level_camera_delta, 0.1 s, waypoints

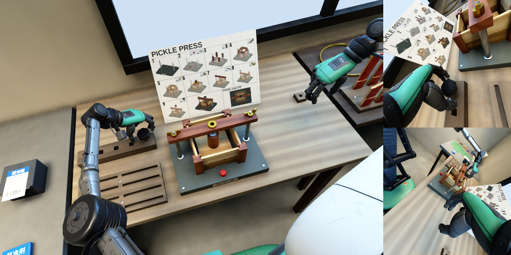R 361 599 527, 0 100 0, -96 0 -28, 44, tips 15 18 124, 23 76 125, 6 77 126, -10 40 66, -21 39 60. L -254 717 503, 0 100 0, -71 0 -70, 63, tips 15 -8 125, 24 -86 125, 6 -86 125, -9 -40 66, -22 -39 59. Base. Camera 796, -8 81 58, 100 10 0

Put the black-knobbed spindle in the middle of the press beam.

R499500500500501500499t500500500i500501500r500500498l500500499 L500500500500500500497t500500500i500503500m500503500r500500499l500500500 B501500500
